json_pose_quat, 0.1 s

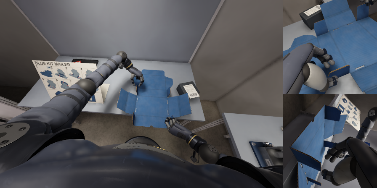R 307 -152 94, 86 7 -50, -7 100 2, 24, tips 15 27 124, 23 66 125, 6 67 125, -10 40 66, -21 39 60. L 546 115 87, -38 -3 -93, -8 100 0, 26, tips 15 -27 124, 23 -67 125, 6 -68 125, -10 -40 66, -21 -39 60. Base. Camera 118 10 669, 51 8 -86, 16 -99 0
{"right": {"position": [0.307, -0.152, 0.094], "rotation": [0.500, -0.023, 0.866, 0.026], "gripper": 0.024, "thumb": [0.015, 0.027, 0.124], "index": [0.023, 0.066, 0.125], "middle": [0.006, 0.067, 0.125], "ring": [-0.010, 0.040, 0.066], "little": [-0.021, 0.039, 0.060]}, "left": {"position": [0.546, 0.115, 0.087], "rotation": [0.192, 0.038, -0.981, 0.006], "gripper": 0.026, "thumb": [0.015, -0.027, 0.124], "index": [0.023, -0.067, 0.125], "middle": [0.006, -0.068, 0.125], "ring": [-0.010, -0.040, 0.066], "little": [-0.021, -0.039, 0.060]}, "base": [0.000, 0.000, 0.000]}

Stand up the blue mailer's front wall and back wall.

{"right": {"position": [0.298, -0.157, 0.075], "rotation": [0.522, -0.033, 0.852, 0.020], "gripper": 0.026, "index": [0.023, 0.067, 0.125]}, "left": {"position": [0.545, 0.115, 0.071], "rotation": [0.190, 0.038, -0.981, 0.006], "index": [0.024, -0.067, 0.125]}}
